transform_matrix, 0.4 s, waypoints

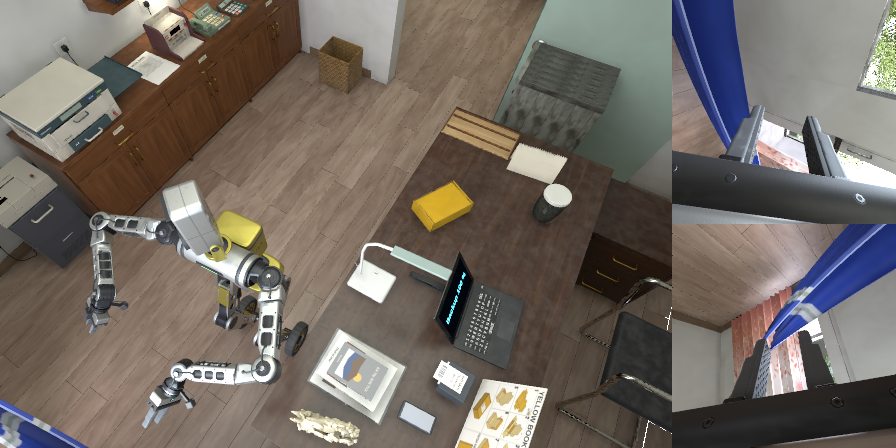R 459 -386 946, 56 -32 -77, 50 87 0, 30. L 614 68 1003, 86 -15 -50, 47 -18 86, 40. Base. Camera 461 683 2540, -46 -23 -86, -45 89 0
right matrix: -0.665 0.500 0.556 0.459 0.387 0.866 -0.317 -0.386 -0.639 0.004 -0.769 0.946; gripper: 0.030
left matrix: 0.219 0.468 0.856 0.614 0.972 -0.184 -0.148 0.068 0.088 0.864 -0.495 1.003; gripper: 0.040
base: 0.000 0.000 0.000

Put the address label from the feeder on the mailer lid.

right matrix: -0.665 0.500 0.555 0.459 0.386 0.866 -0.318 -0.386 -0.640 0.003 -0.769 0.946
left matrix: -0.017 0.497 0.868 0.613 0.996 -0.066 0.057 0.219 0.086 0.865 -0.494 1.015
